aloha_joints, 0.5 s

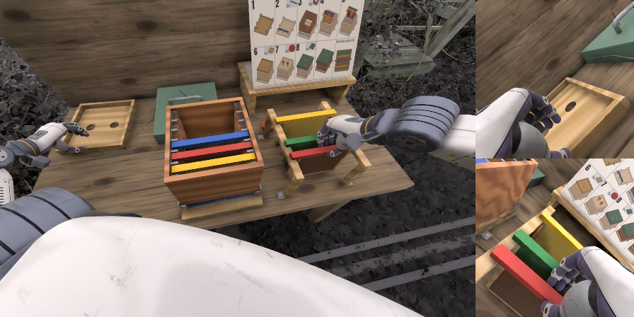R joints 92 55 -96 125 -116 56 -139, 486 -122 158, 1 0 -100, 79 61 1, 23, tips 15 28 124, 21 65 126, 4 67 126, -13 65 122, -27 68 109. L joints -33 35 63 94 87 -54 -46, 318 682 67, 42 7 -90, -89 -14 -43, 37, tips 15 -21 125, 21 -72 125, 4 -73 125, -12 -73 122, -28 -75 110. Torso joints 651. Base. Head 19 57. Camera 116 23 569, 52 17 -84, 32 -95 0
[-0.579, 0.607, 1.104, 1.636, 1.513, -0.940, -0.796, 0.38, 0.015, -0.021, 0.125, 0.021, -0.072, 0.125, 0.004, -0.073, 0.125, -0.012, -0.073, 0.122, -0.028, -0.075, 0.110, 1.597, 0.954, -1.667, 2.179, -2.018, 0.972, -2.428, 0.23, 0.015, 0.028, 0.124, 0.021, 0.065, 0.126, 0.004, 0.067, 0.126, -0.013, 0.065, 0.122, -0.027, 0.068, 0.109, 0.651, 0.000, 0.000, 0.000, 0.325, 0.993]

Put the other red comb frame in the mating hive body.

[-0.579, 0.608, 1.104, 1.636, 1.513, -0.940, -0.795, 0.38, 0.015, -0.021, 0.124, 0.021, -0.072, 0.125, 0.004, -0.072, 0.125, -0.012, -0.073, 0.122, -0.028, -0.075, 0.110, 1.595, 0.951, -1.670, 2.175, -2.012, 0.976, -2.430, 0.03, 0.015, 0.033, 0.124, 0.021, 0.059, 0.125, 0.004, 0.060, 0.125, -0.013, 0.055, 0.121, -0.027, 0.057, 0.109, 0.650, 0.000, 0.000, 0.000, 0.325, 0.992]
